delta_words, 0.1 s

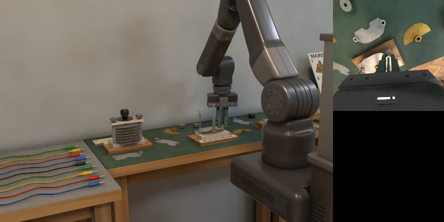R 201 444 1516, 0 100 -1, 100 0 3, 13. Base. Camera 494, -1 25 97, 100 3 0

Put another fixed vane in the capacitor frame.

R right 0 open 13
